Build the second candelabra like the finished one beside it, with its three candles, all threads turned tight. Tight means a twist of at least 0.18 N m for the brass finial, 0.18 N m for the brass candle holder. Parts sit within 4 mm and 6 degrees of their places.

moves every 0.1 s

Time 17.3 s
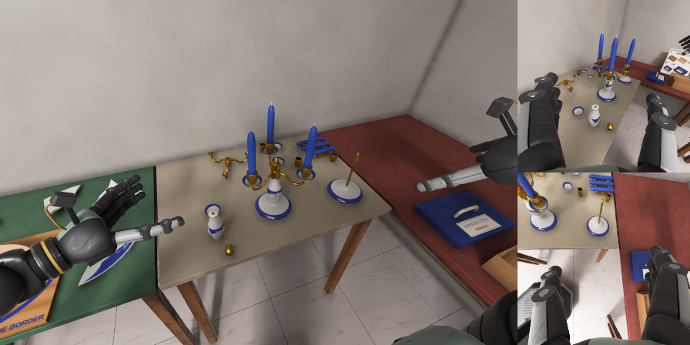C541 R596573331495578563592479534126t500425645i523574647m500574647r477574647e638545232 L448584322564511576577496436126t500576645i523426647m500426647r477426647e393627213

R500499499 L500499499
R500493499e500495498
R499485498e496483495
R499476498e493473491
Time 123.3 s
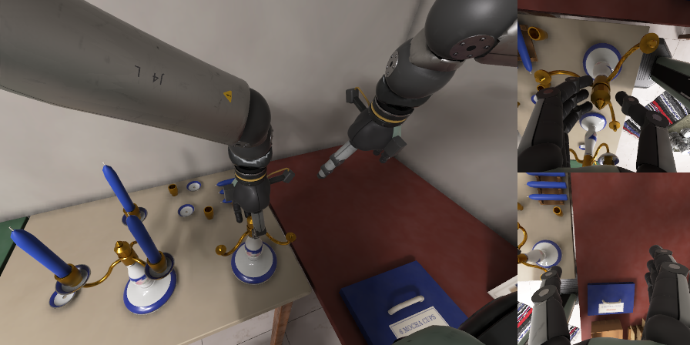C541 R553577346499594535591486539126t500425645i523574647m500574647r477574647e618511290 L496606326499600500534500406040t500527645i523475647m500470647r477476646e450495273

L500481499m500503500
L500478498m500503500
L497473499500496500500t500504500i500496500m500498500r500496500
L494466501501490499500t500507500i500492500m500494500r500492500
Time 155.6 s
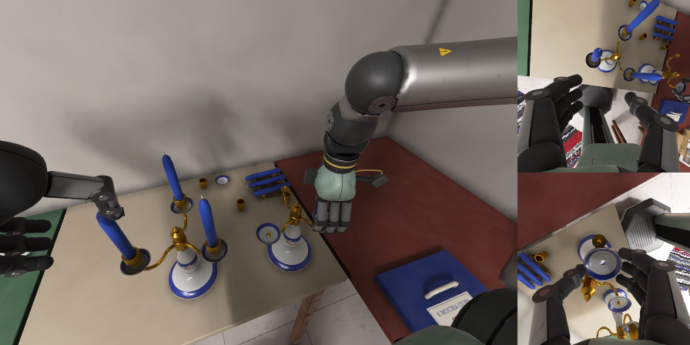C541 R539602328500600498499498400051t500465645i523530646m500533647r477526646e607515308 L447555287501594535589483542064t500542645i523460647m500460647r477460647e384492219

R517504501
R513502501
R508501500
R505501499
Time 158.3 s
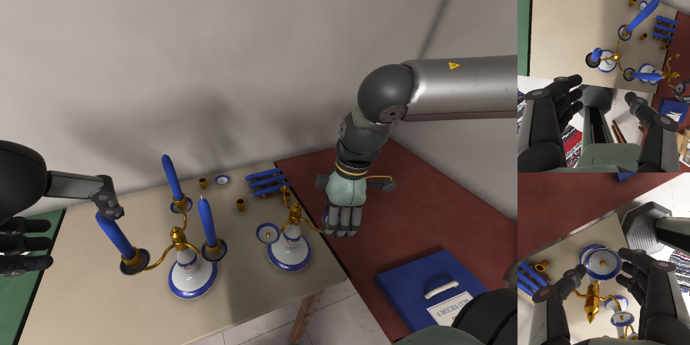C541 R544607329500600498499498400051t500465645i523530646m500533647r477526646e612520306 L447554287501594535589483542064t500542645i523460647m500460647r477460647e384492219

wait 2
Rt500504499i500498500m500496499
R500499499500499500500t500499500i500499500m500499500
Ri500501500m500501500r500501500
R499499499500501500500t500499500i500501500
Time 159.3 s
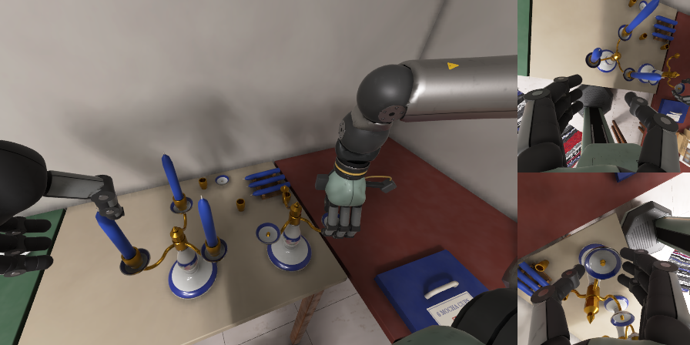C541 R544607329500600498499498400059t500461645i523533646m500537647r477530646e612520306 L447554287501594535589483542064t500542645i523460647m500460647r477460647e384492219

Rt500495500m500504500r500511501
Rt500498500i500505500
Rt500501500i500500501m500499500r500500501
R500492498t500504500i500495500m500496500r500495500
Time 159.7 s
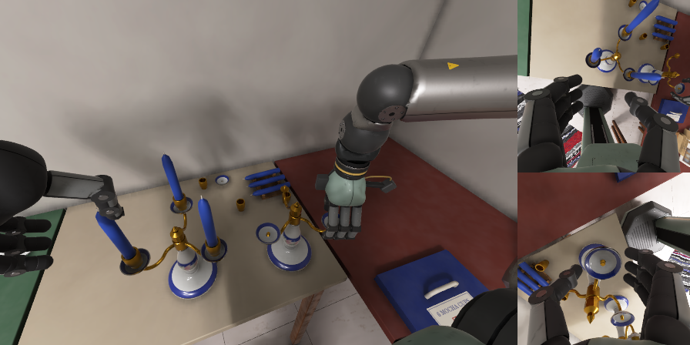C541 R544606329500600498499498400064t500458645i523539647m500540647r477538647e612520306 L447554287501594535589483542064t500542645i523460647m500460647r477460647e384492219

R500480499501499500500t500508500i500495500m500495500r500495500
R498465501502498501500t500505500i500495500m500495500r500495500
R494454503503496501500t500505500i500495500m500495500r500495500
R485455509506494501500t500505500m500495500e488475494
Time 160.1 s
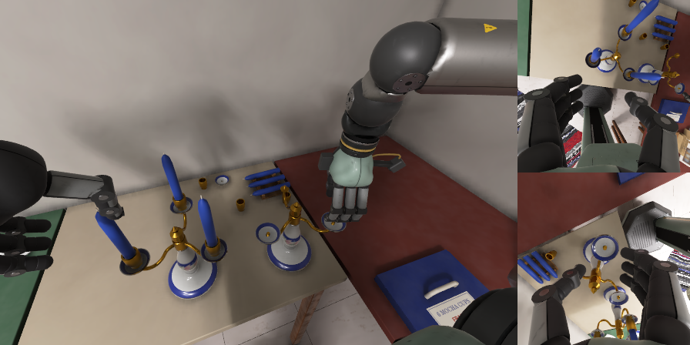C541 R542591330498600501503502400053t500464645i523532647m500534647r477532647e612515303 L447554287501594535589483542064t500542645i523460647m500460647r477460647e383492219

R473465518510492502500t500505500i500497500m500495500e482474499
R465482525512492503500t500503500m500498500r500498500e478481506
R461499529513492503500t500506499i500496499m500497499r500496499e475489514
R460509530512492503500t500501500i500499500m500499500r500499500e472493519
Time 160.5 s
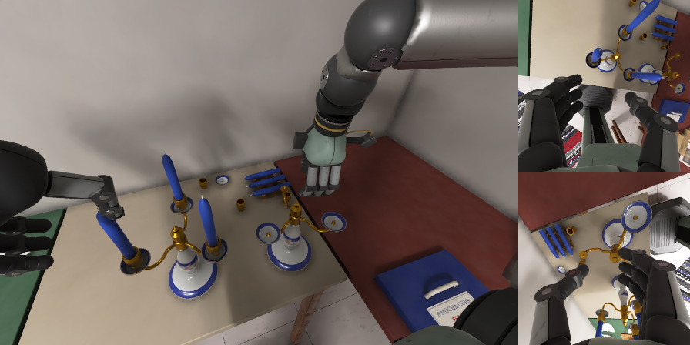C541 R527585342494598518515519403044t500469645i523529646m500530646r477528646e603507305 L447555287501594535589483542064t500542645i523460647m500460647r477460647e384492219

R458513531510491503500r500501500e468495521
R458515531506490501500
R459515532503490499500
R459514532499489498500
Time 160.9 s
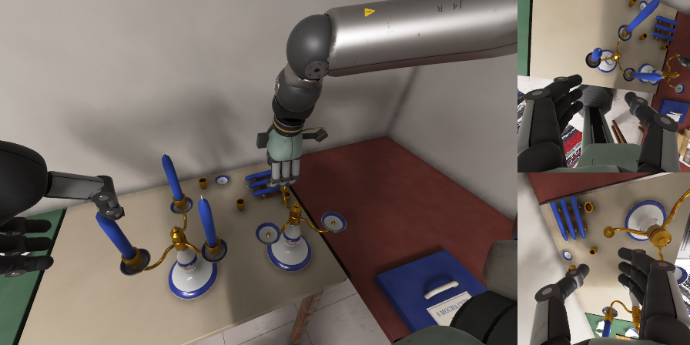C541 R508591356490597523529525408044t500469645i523530647m500530647r477530647e586505315 L447555287501594535589483542064t500542645i523460647m500460647r477460647e384492219

R458515532495488496500
R461518531493488495500e439505521
R464523529492487494500e437510518
R468530526492488495500e441524520
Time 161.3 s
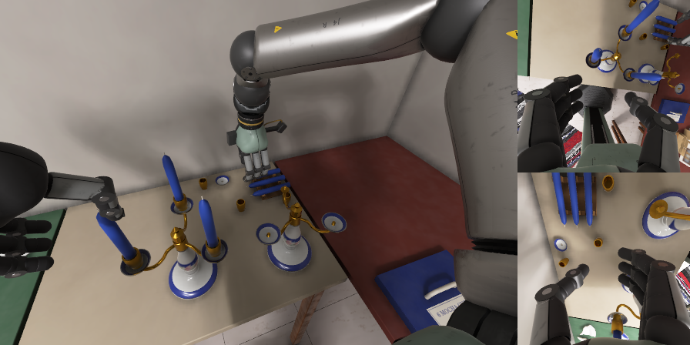C541 R492601369496599510548511413044t500468645i523530647m500530647r477530647e561508324 L447555286501594535589483542064t500542645i523460647m500460647r477460647e384492219

R474540521493490496500e449535520
R481547515495493497500
R489550510497495498500e473539514
R495546505498497499500e484539513
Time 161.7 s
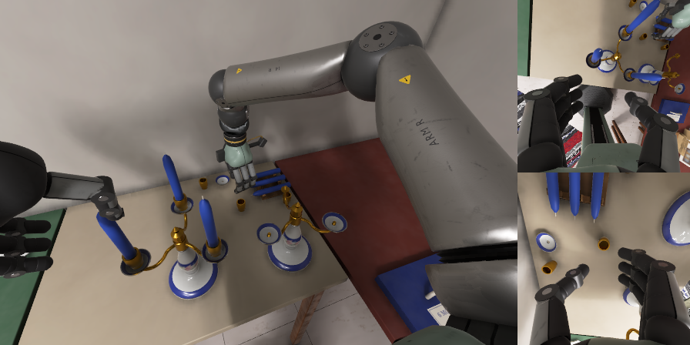C541 R484621375500600501557501418044t500468645i523530647m500530647r477530647e543523331 L447555286501594535589483542064t500542645i523460647m500460647r477460647e384492219

R498538502e491530509
R499527500
R500518500
R501511499
